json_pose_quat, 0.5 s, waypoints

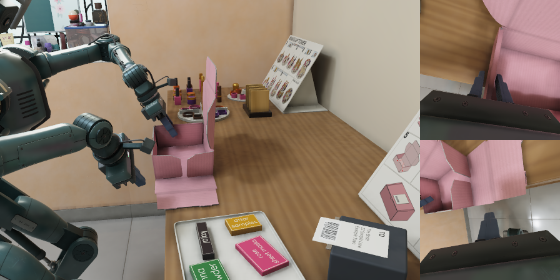R 393 -260 849, 38 46 -80, -1 -87 -50, 0. L 513 52 854, 49 -5 -87, -10 -99 0, 25. Base. Camera 395 -1077 1259, 19 91 -36, 98 -22 -3
{"right": {"position": [0.393, -0.260, 0.849], "rotation": [0.252, -0.948, 0.055, -0.188], "gripper": 0.000}, "left": {"position": [0.513, 0.052, 0.854], "rotation": [0.012, 0.965, -0.050, 0.255], "gripper": 0.025}, "base": [0.000, 0.000, 0.000]}

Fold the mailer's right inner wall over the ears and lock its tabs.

{"right": {"position": [0.380, -0.276, 0.772], "rotation": [0.283, -0.903, 0.047, -0.321]}, "left": {"position": [0.491, 0.042, 0.906], "rotation": [0.039, 0.973, 0.109, 0.198], "gripper": 0.037}}
